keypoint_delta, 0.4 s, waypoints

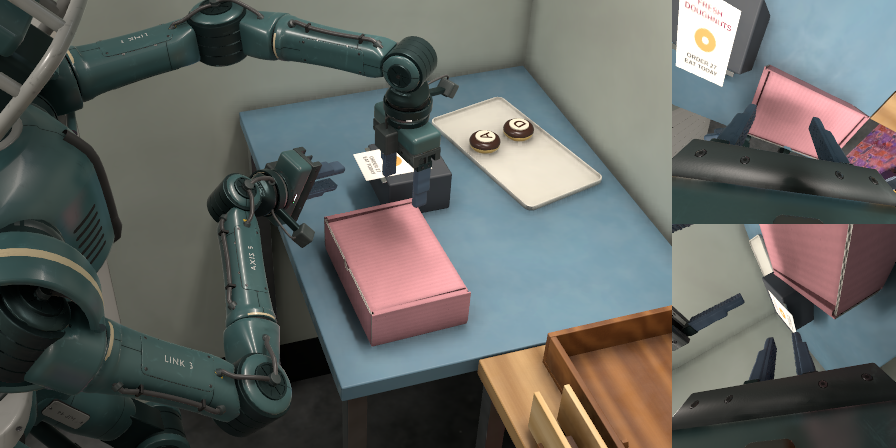R -18 935 1219, 66 33 68, -38 92 -8, 23. L 92 910 1169, 0 100 2, 49 2 -87, 74. Base. Camera 1877, -1 65 76, 100 1 0

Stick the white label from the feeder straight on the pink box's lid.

R513519514483471519495475519 L503495511485499498525502498 B500500500
